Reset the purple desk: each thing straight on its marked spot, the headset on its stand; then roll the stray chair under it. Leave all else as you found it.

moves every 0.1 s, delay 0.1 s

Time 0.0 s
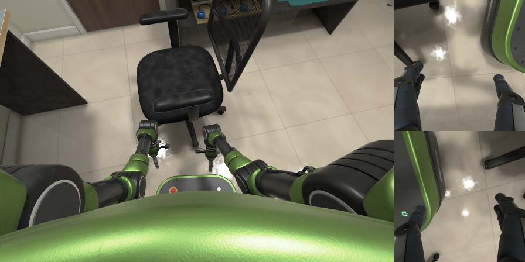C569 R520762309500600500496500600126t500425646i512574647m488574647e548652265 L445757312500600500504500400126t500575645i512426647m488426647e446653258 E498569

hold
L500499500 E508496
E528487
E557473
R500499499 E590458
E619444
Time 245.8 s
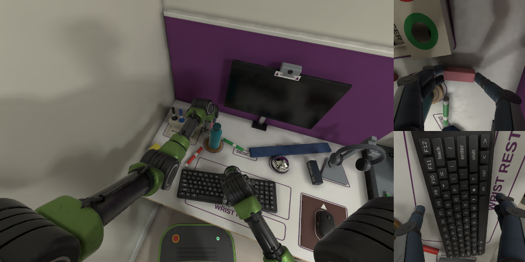C557 R535701304500600500486500401126t500425645i512574647m488574647e574651211 L520706389507600497556499583052t500535645i512465647m488465647e471635298 E500557

L481452490503551506500
L461463487502557506500
L442482483501559504500
L433499480499559502500
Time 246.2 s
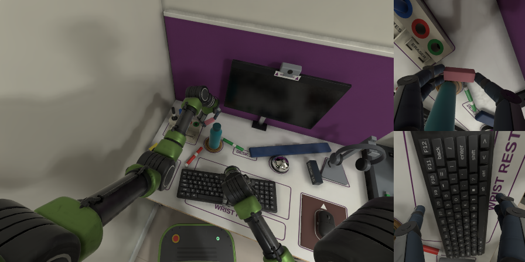C557 R535701305500600500486500401126t500425645i512574647m488574647e574651211 L512689386499600499593502536052t500535645i512465647m488465647e465637298 E500557

L437519478497553499500
L449534478495545498500
L467539483493529499500
L482534490493515500500
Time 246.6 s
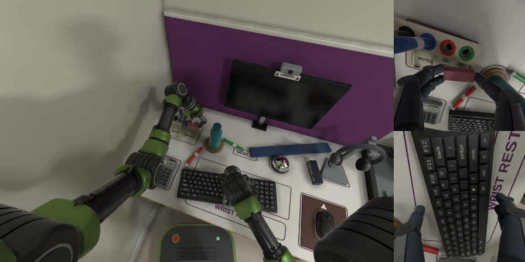C557 R535701305500600500486500401126t500425645i512574647m488574647e574651211 L493696379499600498597501476052t500535645i512465647m488465647e458637300 E500557

L493524495495505501500
L498517498497501501500
R500500499 L499510498
hold
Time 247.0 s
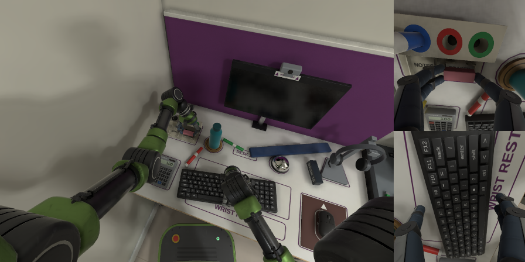C557 R535701304500600500486500401126t500425645i512574647m488574647e574651211 L490704377498600492595500468052t500535645i512465647m488465647e458635302 E500557

hold
L500499499500500500500
hold
hold
hold
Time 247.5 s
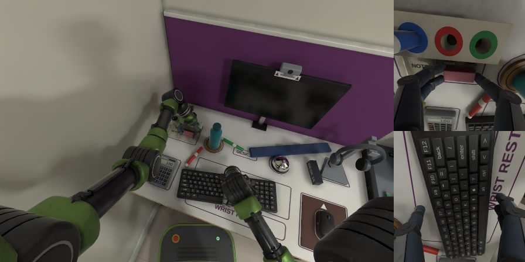C557 R535701305500600500486500401126t500425645i512574647m488574647e574651211 L490705377497600492595500468052t500535645i512465647m488465647e458635303 E500557

hold
L500499499501500500500
L500500499502500500500
L500502499
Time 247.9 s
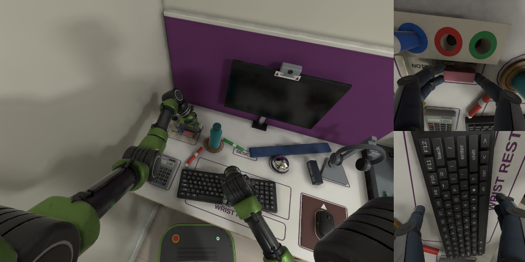C557 R535701305500600500486500401126t500425645i512574647m488574647e574651211 L490705377497600492595500468052t500535645i512465647m488465647e458635303 E500557

L500504499502500500500
L500506499
L500505498
hold
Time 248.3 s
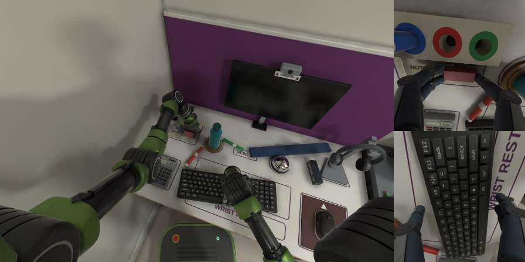C557 R535701305500600500486500401126t500425645i512574647m488574647e574651211 L490707377497600494595501468052t500535645i512465647m488465647e458636302 E500557

hold
Lt500491499i500509498m500509498
Lt500496500i500504500m500504500
Lt500501500i500499500m500499500
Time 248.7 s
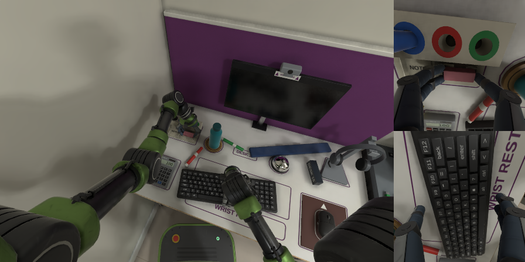C557 R535701305500600500486500401126t500425645i512574647m488574647e574651211 L490707377497600495595501468053t500535645i512465646m488466647e458636302 E500557

Lt500501500i500498500m500498500
Lt500502500i500497500m500497500
Lt500503500i500496500m500496500
hold
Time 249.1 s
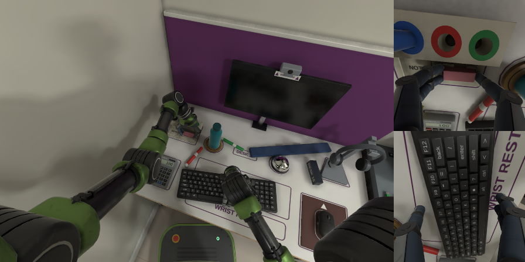C557 R535701305500600500486500401126t500425645i512574647m488574647e574651211 L490707376497600494595501468059t500538645i512462646m488462647e458636302 E500557

Li500497500
Li500499500
L499498500t500501500
hold
L499497500
L500497500
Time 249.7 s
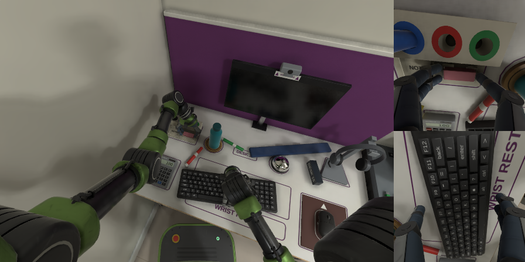C557 R535701305500600500486500401126t500425645i512574647m488574647e574651211 L490707377497600494595501468063t500540645i512460646m488460647e458636302 E500557

L500488500
L500476500
L500474500
hold
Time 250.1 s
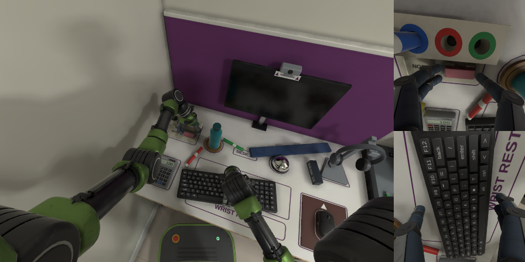C557 R535701304500600500486500401126t500425645i512574647m488574647e574651211 L490702377497600494595501468063t500540645i512460646m488460647e458636301 E500557

hold
hold
hold
Ri500501500 L500499499
Rt500494497i500506497m500506497
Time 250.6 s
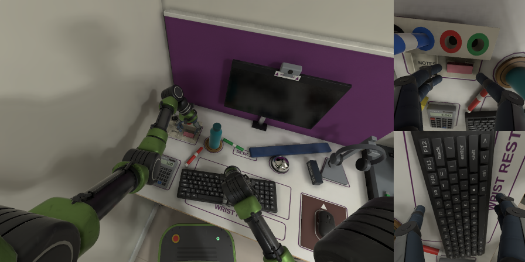C557 R535701305500600500486500401126t500425645i512574647m488574647e574651211 L490700377497600494595501468063t500540645i512460646m488460647e458636301 E500557

Rt500484491i500516491m500516491
Rt500477485i500523486m500524486
Rt500479484i500522485m500522485
hold
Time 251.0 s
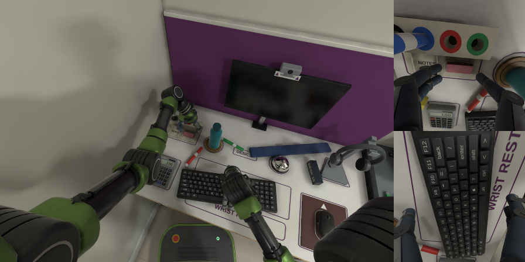C557 R535701305500600500486500401126t500403632i512596634m488596634e574651211 L490700377497600494595501468063t500540645i512460646m488460647e458636301 E500557

hold
hold
hold
R500494499t500507504i500494503m500493504
R500491499t500513509i500487508m500487509
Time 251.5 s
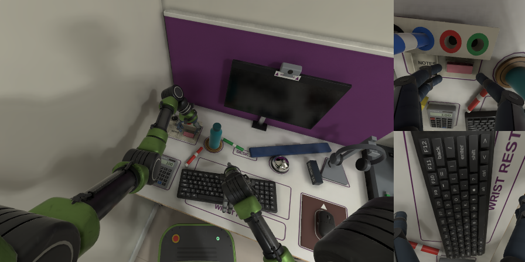C557 R535701305500600500486500401126t500400629i512602629m488601629e574651211 L490700377497600494595501468063t500540645i512460646m488460647e458636301 E500557

R500495499t500513509i500488508m500487509
R499504499t500505504i500489507m500489507
R499507499t500504503i500497502
Rt500501500i500497501
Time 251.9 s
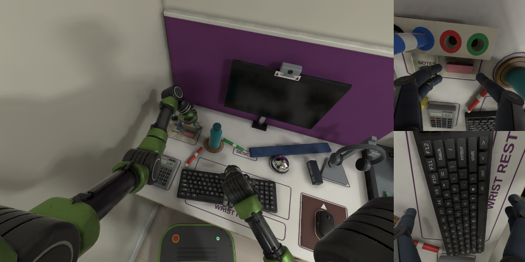C557 R535700304500600500486500401126t500412638i512588638m488586639e574651211 L490700377497600494595501468063t500540645i512460646m488460647e458636301 E500557

Rt500505502i500496502m500495502
Rt500501501i500498501m500499501
Rt500505503i500496502m500497502
R500501499t500509505i500493504m500493503
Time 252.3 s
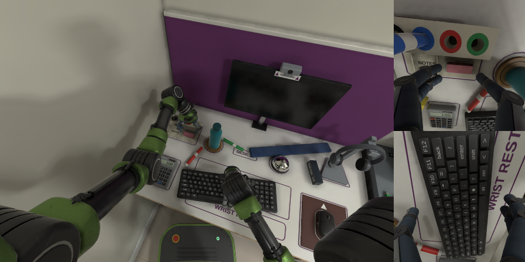C557 R535701304500600500486500401126t500416640i512584640m488583641e574651211 L490700377497600494595501468063t500540645i512460646m488460647e458636301 E500557

R500510499t500512505i500491504m500491504
R500520499t500495498i500502500m500504498
R500525499i500505498
R500523499
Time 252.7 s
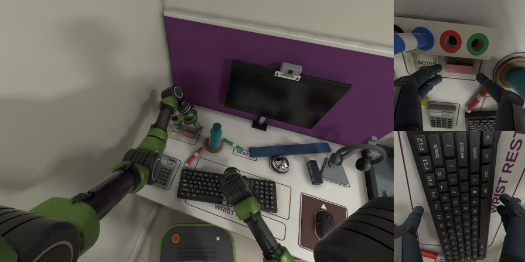C557 R535706304500600500486500401126t500418641i512582642m488582642e574651211 L490700377497600494595501468063t500540645i512460646m488460647e458636301 E500557

R500515499t500497498
hold
hold
hold
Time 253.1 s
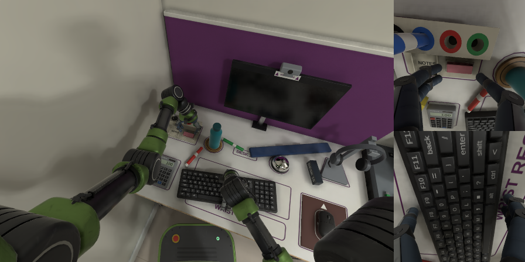C557 R535710304500600500486500401126t500415639i512584641m488584640e574651211 L490700377497600494595501468063t500540645i512460646m488460647e458636301 E500557

hold
Rt500508505i500492505m500492505
Rt500511506i500488506m500488506
Rt500511505i500488505m500488505
Rt500511503i500489503m500489503
Rt500502501i500498501m500499501
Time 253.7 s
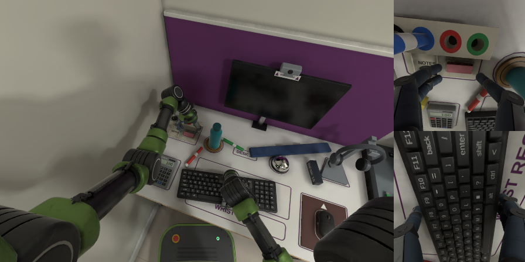C557 R535710304500600500486500401126t500424644i512576645m488576645e574651211 L490700377497600494595501468063t500540645i512460646m488460647e458636301 E500557

Rt500512505i500492504m500492504
Rt500522507i500483506m500483506
Rt500524507i500480506m500480506
Rt500527507i500476507m500476507
Ri500476507
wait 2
R507491499500501500500
